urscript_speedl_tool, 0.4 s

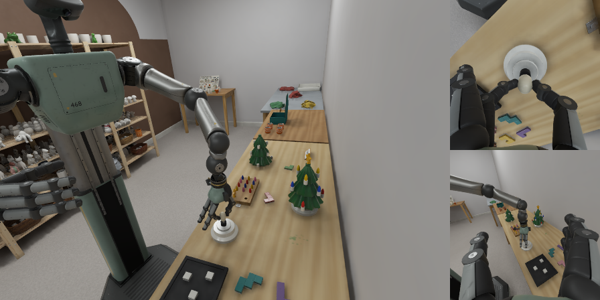R -339 195 351, 72 11 69, 69 3 -73, 126, tips 0 -75 145, 23 74 147, 0 74 147, -23 74 147. L -63 592 658, -1 100 -1, 87 1 50, 19, tips 0 19 145, 23 -90 140, 0 -18 146, -23 -90 140. Base. Camera 688, -4 42 91, 100 9 0

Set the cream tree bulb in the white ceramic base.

speedl(in_tool([0.000, 0.000, 0.000, 0.00, 0.00, 0.00]), a=5) # right
rq_move(0) # right
set_thumb([0.000, 0.000, 0.000]) # right
set_index([0.000, 0.000, 0.000]) # right
set_middle([0.000, 0.000, 0.000]) # right
set_ring([0.000, 0.000, 0.000]) # right
speedl(in_tool([0.004, -0.001, 0.001, -0.01, 0.01, 1.93]), a=5) # left
rq_move(246) # left
set_thumb([0.000, -0.004, -0.002]) # left
set_index([0.000, 0.016, 0.009]) # left
set_middle([0.000, 0.005, -0.003]) # left
set_ring([0.000, 0.002, 0.002]) # left
set_base([0.000, 0.000, 0.000])
